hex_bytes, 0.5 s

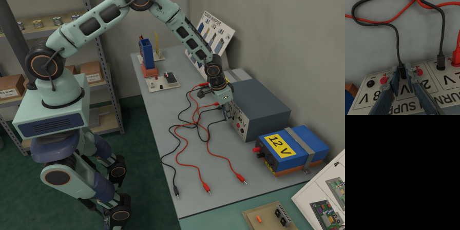R 205 670 803, 28 96 7, -26 1 97, 16. Base. Camera 731, -4 63 78, 100 7 0

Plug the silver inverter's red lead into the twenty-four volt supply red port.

7F97FA76A800800800D74800800800
